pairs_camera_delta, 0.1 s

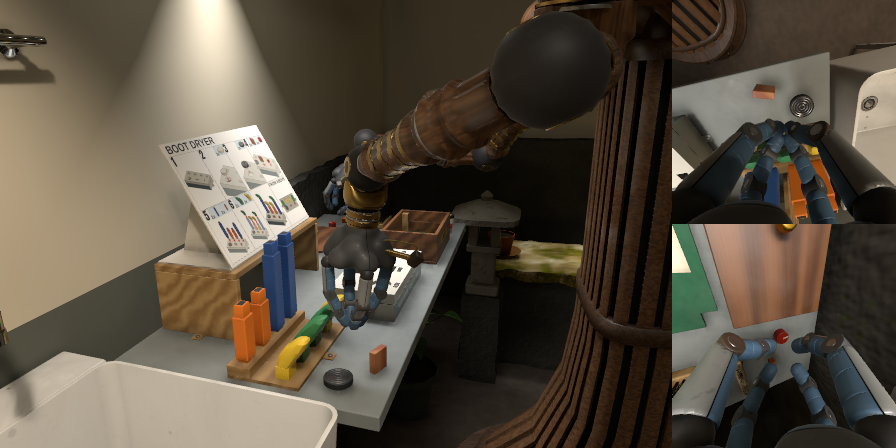R 9 -65 1907, -33 77 54, -31 -63 71, 37, tips 0 -29 179, 28 0 179, 0 29 179, -28 0 179. L 31 173 962, -8 96 28, 22 29 -93, 5, tips 0 13 180, 12 0 181, 0 -12 181, -12 0 181. Base. Camera 555, -3 -96 -28

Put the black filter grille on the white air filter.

R: position x=+0 y=+0 z=+0 grip=+1 thumb thumb_x=+0 thumb_y=+0 thumb_z=+0 index index_x=+0 index_y=+0 index_z=+0 middle middle_x=+0 middle_y=+0 middle_z=+0 ring ring_x=+0 ring_y=+0 ring_z=+0 | L: position x=-4 y=+17 z=-12 rotation rx=+0.0 ry=+2.4 rz=-1.2 grip=+22 thumb thumb_x=+0 thumb_y=+14 thumb_z=-1 index index_x=+14 index_y=+0 index_z=-2 middle middle_x=+0 middle_y=-14 middle_z=-2 ring ring_x=-14 ring_y=+0 ring_z=-2 | base forward=+0 left=+0 turn_left=+0.0
